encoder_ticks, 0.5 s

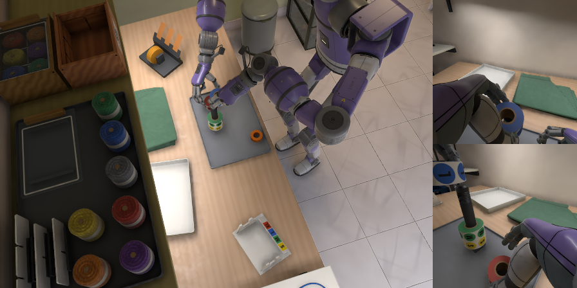R joints 88 60 -99 106 -127 19 -114, 481 -127 64, -9 53 -84, 99 17 0, 70, tips 15 4 124, 24 89 125, 6 89 125, -10 40 66. L joints 99 36 -87 124 32 -78 123, 495 -10 216, 18 -51 -84, -94 -34 0, 54, tips 15 -11 124, 24 -80 126, 6 -80 126, -10 -43 56. Torso joints 462. Base. Camera 801 662 1265, -17 -43 -89, -87 50 -7
3052,2726,919,3254,600,2259,756,70,15,4,124,24,89,125,6,89,125,-10,40,66,3171,2455,1059,3460,2414,1156,3449,54,15,-11,124,24,-80,126,6,-80,126,-10,-43,56,462,0,0,2048

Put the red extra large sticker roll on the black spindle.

3054,2726,916,3253,605,2258,751,70,15,4,124,24,88,125,6,89,125,-10,40,65,3167,2439,1065,3401,2417,1190,3421,39,16,-25,123,23,-74,125,6,-73,124,-10,-42,56,462,0,0,2048
